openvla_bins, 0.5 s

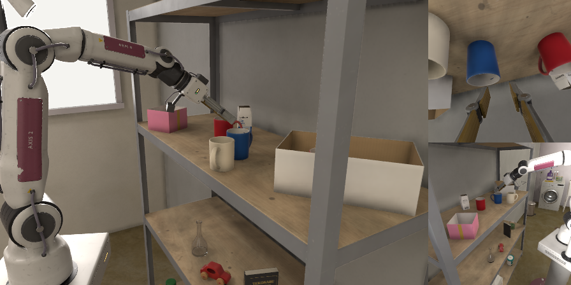R 41 -84 1070, 72 52 45, -36 -26 89, 40. Camera 1460, -1 -96 -29

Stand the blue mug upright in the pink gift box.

139 146 138 128 128 128 72
